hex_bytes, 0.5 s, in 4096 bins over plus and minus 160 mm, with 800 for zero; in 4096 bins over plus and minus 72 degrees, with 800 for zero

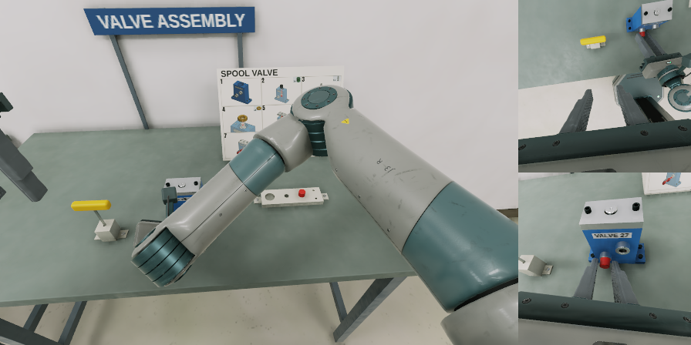R -201 513 356, -24 68 69, 96 26 7, 27. L -354 261 234, 0 100 0, 100 0 8, 48. Camera 557, 0 69 73, 100 0 0

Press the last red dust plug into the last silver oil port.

787A4367D7CE7148C8BA47FC7FC7FF8008008009F3
